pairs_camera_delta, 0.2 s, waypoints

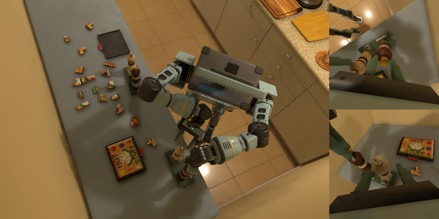R 95 181 1373, -52 82 26, -81 -56 17, 67. L 131 295 1302, -10 43 90, -30 84 -44, 34. Base. Camera 1514, 10 -43 -90

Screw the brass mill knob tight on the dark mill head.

R: position x=+0 y=+0 z=+0 | L: position x=+0 y=+0 z=+0 rotation rx=+1.7 ry=-7.5 rz=-15.5 grip=-22
